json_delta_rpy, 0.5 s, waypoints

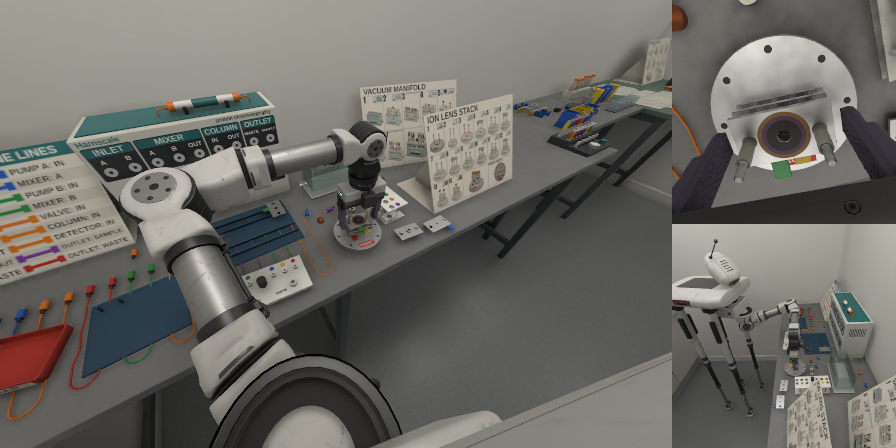R 659 -198 72, 0 0 -100, 15 -99 0, 89. Base. Camera 248 -21 506, 67 -18 -71, -26 -96 0

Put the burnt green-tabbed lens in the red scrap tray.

{"arm": {"position": {"x": 0.0, "y": 0.1, "z": 3.1}, "rotation": {"roll": 0.0, "pitch": 0.0, "yaw": -0.5}, "grip": 0.59}, "base": {"forward": -0.4, "left": 0.2, "turn_left": 0.0}}
